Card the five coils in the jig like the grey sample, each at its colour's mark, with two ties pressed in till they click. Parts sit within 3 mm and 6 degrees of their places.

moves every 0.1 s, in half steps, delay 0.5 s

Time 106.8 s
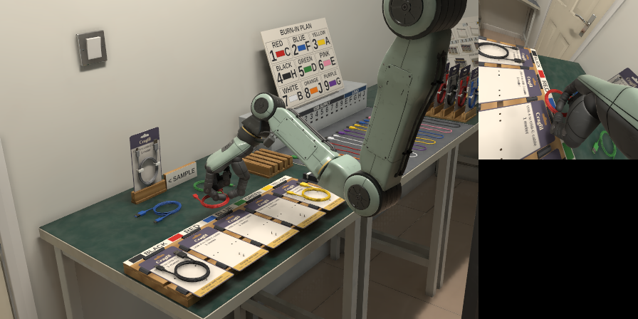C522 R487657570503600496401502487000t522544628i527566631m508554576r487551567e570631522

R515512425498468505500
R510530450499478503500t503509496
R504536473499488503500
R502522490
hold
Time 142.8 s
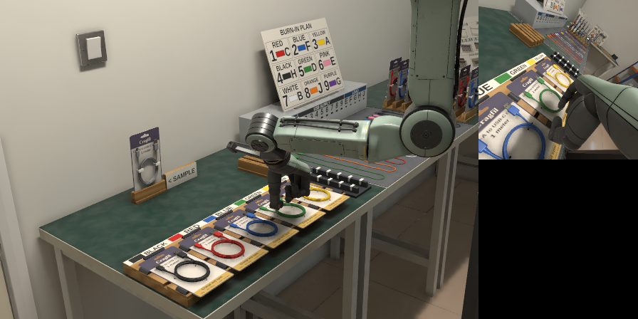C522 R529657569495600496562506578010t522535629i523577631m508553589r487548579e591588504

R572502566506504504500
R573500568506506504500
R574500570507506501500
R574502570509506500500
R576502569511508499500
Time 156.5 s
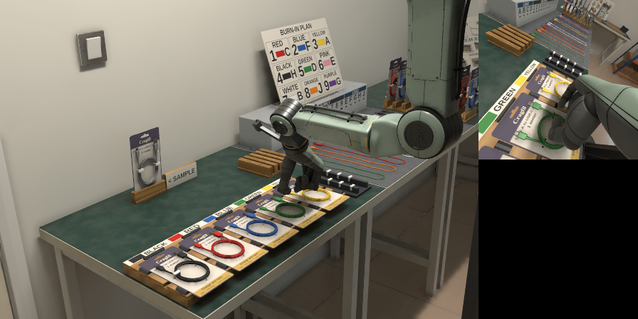C522 R534658587476597499570518569010t522536629i524578631m507553589r487548579e589588502

R593500553511502490500
R594500551508502489500
R581508544507502487500
R556528530
R529536517504500494500
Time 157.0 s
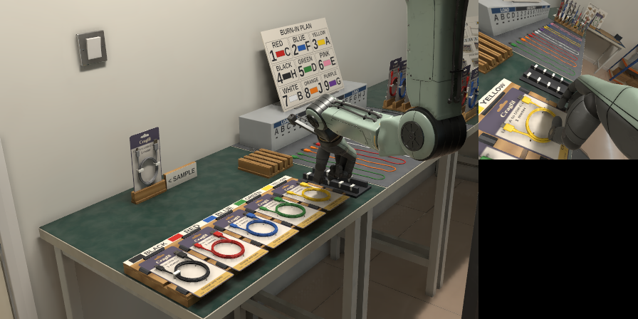C522 R560658604481598505571511569010t522536629i524578631m507553589r487548579e587588499

R510522506
hold
R500500500
hold
hold
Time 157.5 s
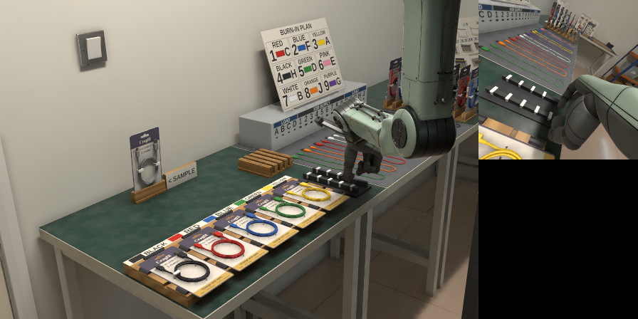C522 R579663613487599509572503569010t522536629i524578631m507553589r487548579e584588501

hold
hold
R498500501
hold
hold
R495514507
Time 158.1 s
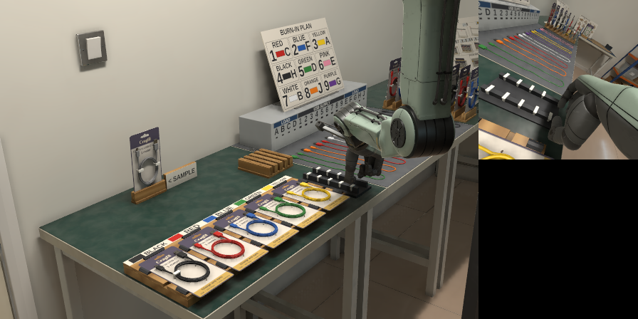C522 R579664614489599510572501569010t522536629i524578631m507553589r487548579e584588502

R490524512
R491524509
R496520505
R500512500
hold
hold
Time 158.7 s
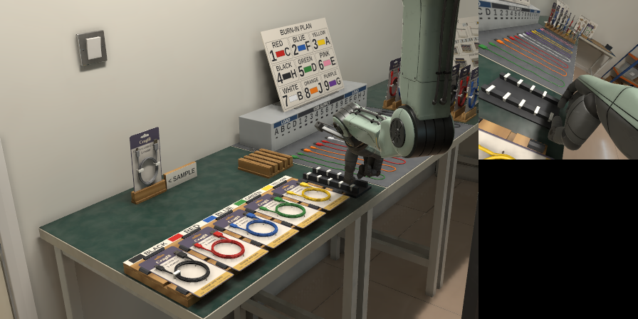C522 R578666615488599510572501569010t522536629i524578631m507553589r487548579e583588504

hold
Rt500501500i500498500
Rt500504500i500495500
Ri500495500
Ri500495500
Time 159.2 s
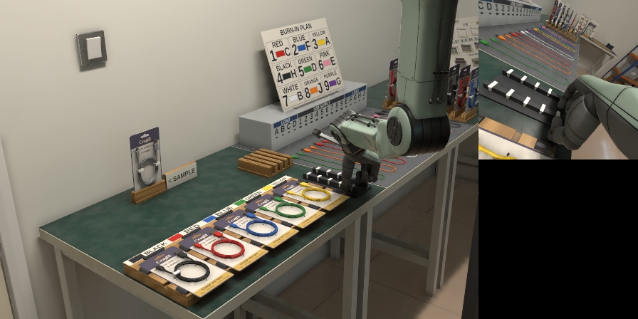C522 R577670616488599510572501569010t522536629i524578631m507553589r487548579e583588505

Rt500497500i500495500
Ri501495500
Ri501495500
Ri501495500
Ri500495500
Rt500503499i500498498
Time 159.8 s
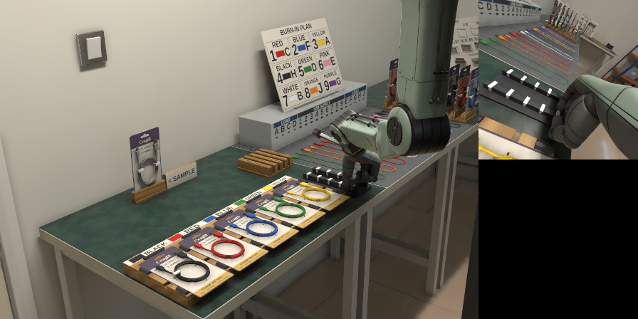C522 R577669615488599510572501569005t522539629i524572631m508553589r487548579e583588505

Rt501506498i501496497m500500497r500500497
Ri501496496m500500496r500500496
Rt500507497i501493496
Rt500507497i501492496m500500496r500500497
Rm500500496r500500497
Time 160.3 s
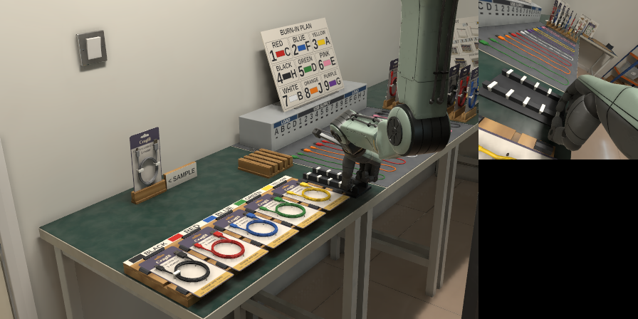C522 R577669616488599510572501569005t522535629i525567632m508553589r487548579e583588505

Rt501508497i502491496r500500497
R500496500m500500496r500501497
R498472501r500501497
R491448496501500502500t500508496m501500496r500501497
R462452479498500505500
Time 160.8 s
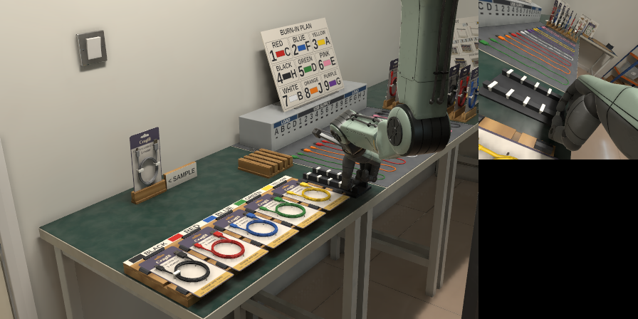C522 R577669615488599510572501569004t522537629i524568631m508553584r487548575e583588505

R433472462495500507500m500501497r500501498
R417488453493500508500
R411496449493500508500
R411500445493498508500r499501499
R412500442493498508500
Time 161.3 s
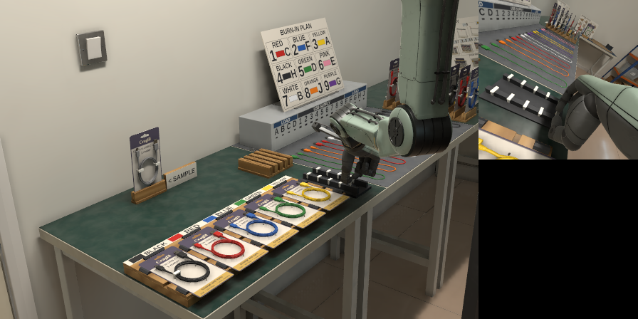C522 R575662615487599510572502569004t523537629i525567632m508553578r487550570e584588502

R413500439493500508500
R413500439492500506500
R413500437491500505500
R415500436
R418500432495498503500
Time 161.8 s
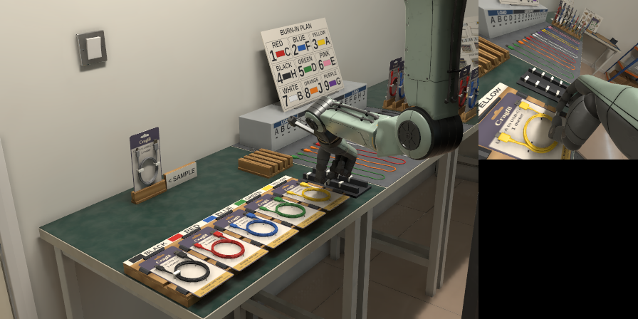C522 R552659600481598505572510569005t523537629i525567632m508554576r486551568e588588500

R419500429493498504500
R420500428494500501500
R421500426
R423500425496500500500
R425500424495500498500
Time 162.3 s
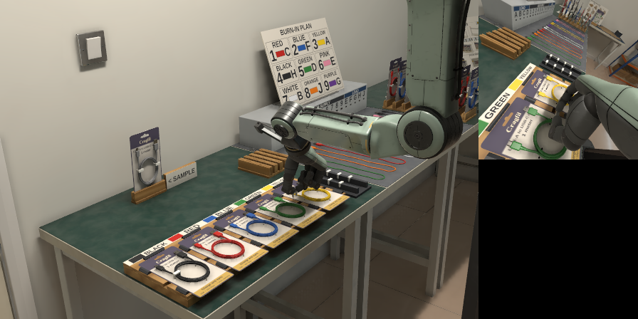C522 R528659583478598501572515568005t523537629i525567632m508554576r486551568e588588505

R428500420496500497500
R428498418499500498500
R430498417501500497500
R431500414503498496500
R433500413503498496500
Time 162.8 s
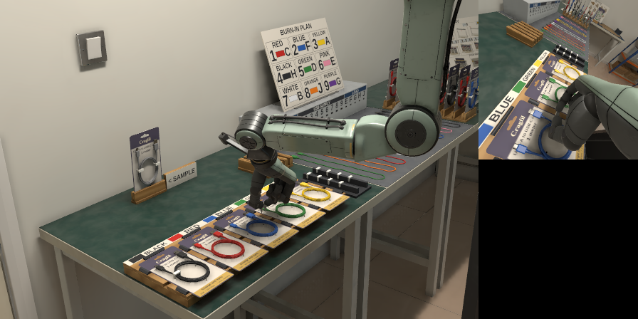C522 R504659560479598499572516567005t523537629i525567632m508554576r486551568e578588510

R436500411503500496500
R437498409504500495500
R442500413505498497500
R457514434504498498500
R474526457
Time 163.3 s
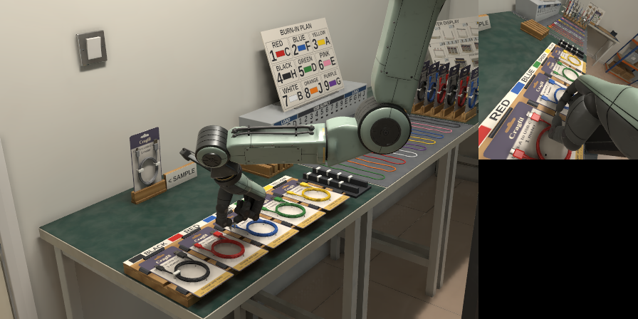C522 R486659537483598502572511568005t523537629i525567632m508554576r486551568e561586509

R487518480500500500500
hold
hold
R498506505
R495510507
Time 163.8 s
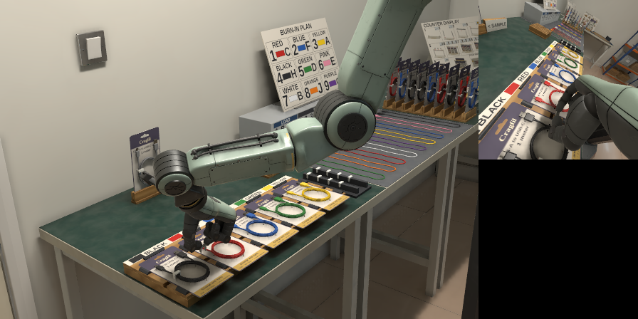C522 R473661518485599507572506569005t523537629i525567632m508554576r486551568e543581502

R495510503
R498510501
R500510500
R500508500
hold
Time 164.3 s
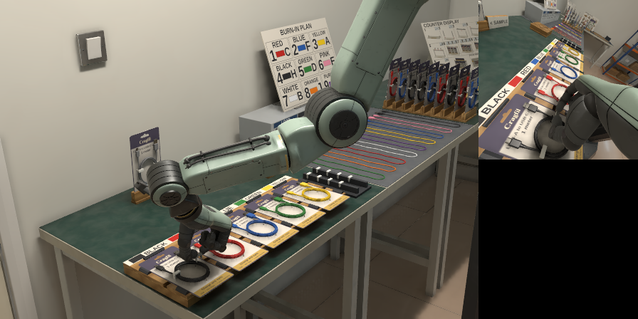C522 R472664517485599507572506569005t523537629i525567632m508554576r486551568e541580502

hold
hold
R500502500
hold
R500502500
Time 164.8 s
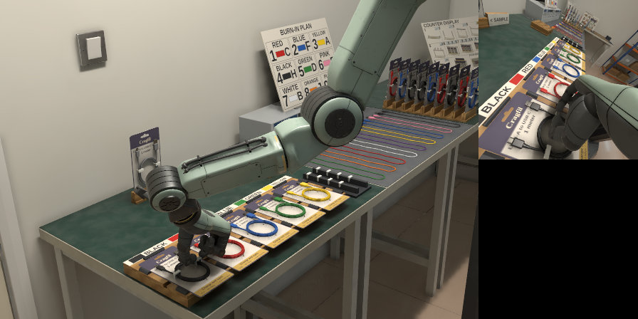C522 R471666517485599507572506569005t523537629i525567632m508554576r486551568e540579502

R500506500
R500506500
hold
hold
R500500500
hold
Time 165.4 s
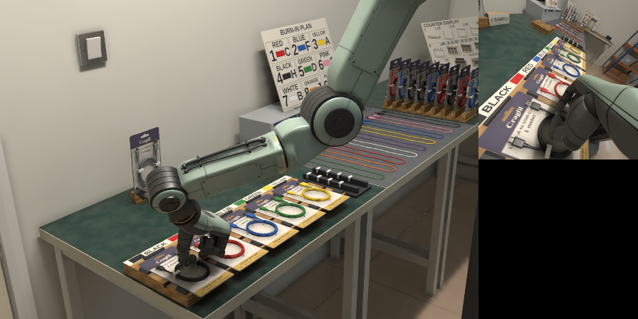C522 R471666517485599507572506569005t523537629i525568632m508554576r486551568e540579502

hold
hold
Rt500505498i500495497
Rt500501500i500499500
Rt500499500i500501500
hold
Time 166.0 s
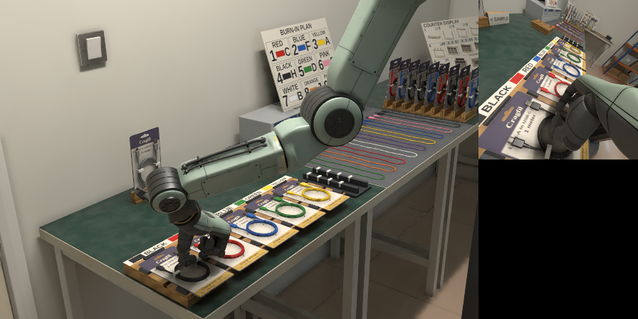C522 R471666517485599507572506569005t523537629i525568632m508554576r486551568e540579502

Rt500498500i500502500
Rt500498500i500502500
Rt500496500i499505500m500499502r500499502
Rt500496500i499508499m500499507r500498506
Rt500498500r501499506
Rt500501500m500500507r501499507
Rt500503500m500500507r501499506
Rt500503500r500499505
R501490502
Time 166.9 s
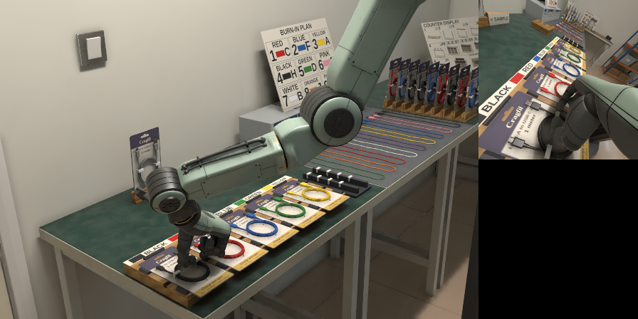C522 R471666517485599507572506569012t522532629i524574632m508553579r486550570e540579502

R505468506
R519456519498500501500t500501500m500500501r500500501
R546472546495500503500
R567492569493500504500
R576500578495500503500
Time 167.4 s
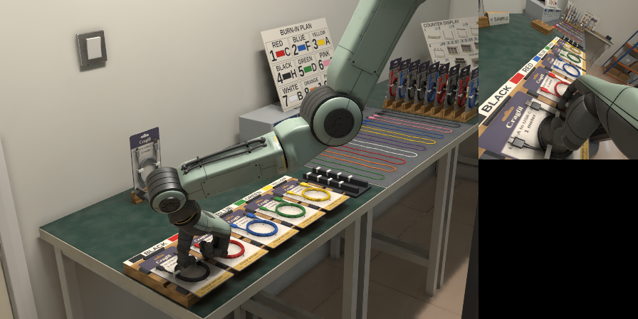C522 R471666517485599507572506569011t522534629i524578631m508552588r487549579e541579502

R574500579496500505500
R573500577496502505500
R572500575496502502500
R575500576496500502500
R573500577497500504500
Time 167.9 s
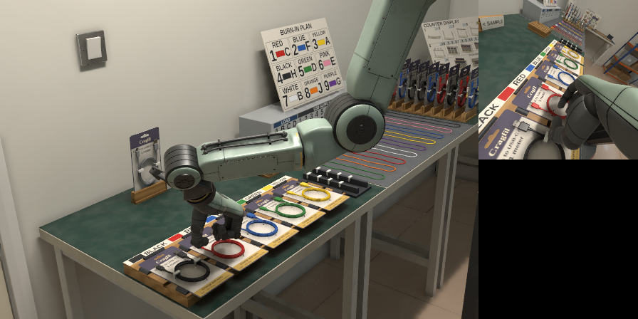C522 R482659529483599503572510569010t522536629i524578631m508552589r487549580e560586508

R575500576
R575500576501500502500
R572500575504500503500
R572500575
R572500575
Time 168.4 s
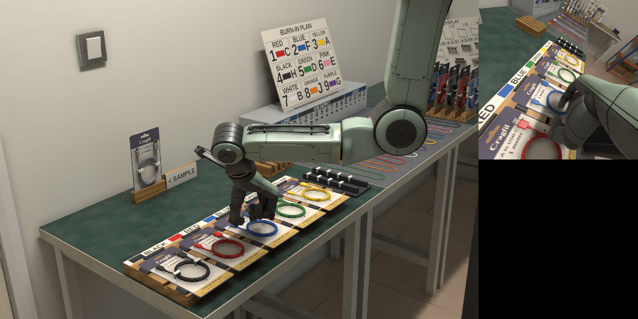C522 R503659550480598497572517568010t522536629i524578631m508552590r487549580e580589509

R572500575504500500500
R575500576507500501500
R574500574
R572500575506500499500
R571500576507502496500
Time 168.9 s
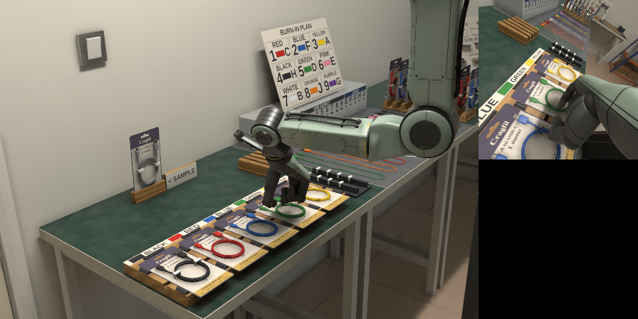C522 R525659573477597496571519568010t522536629i524578631m508552590r487549580e590588504

R572500575508502494500
R572500575510500493500
R572500575509502491500
R572500575509502491500
R571498576509502491500
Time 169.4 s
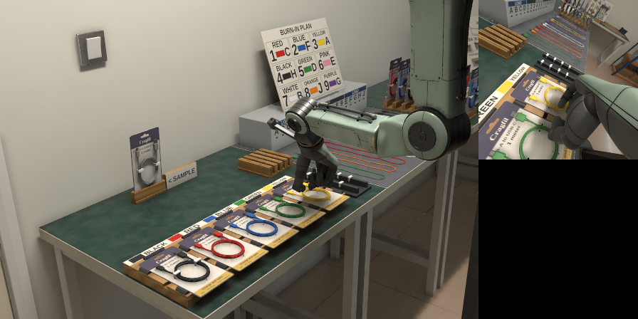C522 R546659594477597499571518569010t522536629i524578631m508552590r487549580e589588500

R571500576509502491500
R571500576509500491500
R562508567507500492500
R541526544
R521534523504502495500
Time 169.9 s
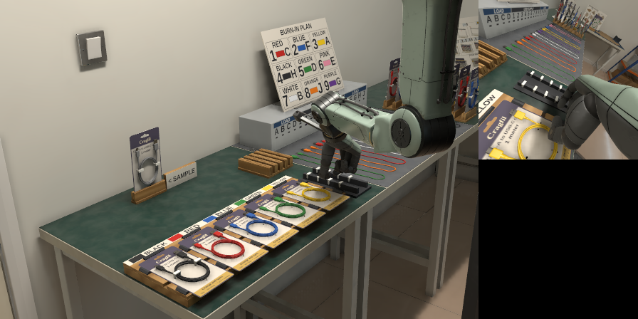C522 R564659613482598505572510569010t522536629i524578631m508552590r487549580e583588506

R508520507
R501504502502500499500
hold
hold
R485482492500496500500t500501500i500498500
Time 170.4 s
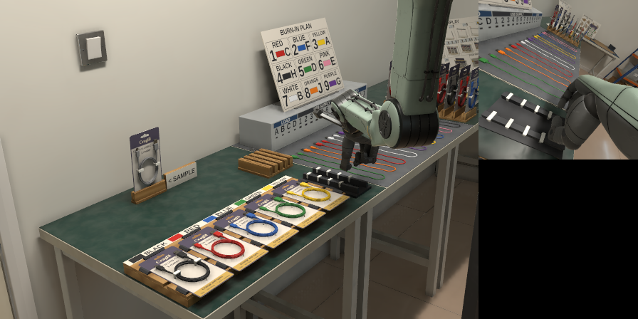C522 R580663630488599510572502569010t522536629i524578631m508552590r487549580e581588517

R465466480499490498500t500501499i500497499m500500499r500500499
R441474463500480496500i500498500m500500501r500499500
R420490449498472496500i500498499m499500500r500500499
R413498444499470498500i499500500m500500501r500500501
R413500444499470498500t500500501
